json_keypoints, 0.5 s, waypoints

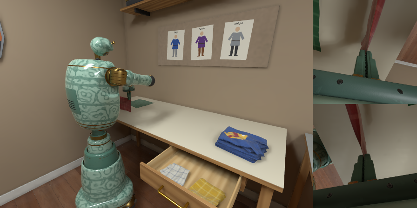R 382 75 958, -1 -1 -100, 100 3 -1, 2. L 376 321 959, 0 -1 -100, -100 -4 0, 2. Base. Camera -492 -1049 1320, 72 64 -29, 66 -75 -1
{"right": {"points": [382.8, 76.0, 1077.8, 371.0, 74.6, 957.9, 392.9, 75.2, 957.8]}, "left": {"points": [376.0, 322.1, 1078.9, 365.3, 320.2, 958.9, 387.2, 321.0, 958.9]}, "base": [0.0, 0.0, 0.000]}

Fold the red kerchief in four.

{"right": {"points": [382.2, 73.8, 1077.3, 372.5, 73.8, 957.3, 392.7, 74.3, 957.4]}, "left": {"points": [376.3, 320.1, 1079.2, 366.5, 319.2, 959.2, 386.5, 320.0, 959.2]}, "base": [9.4, -127.4, 0.002]}
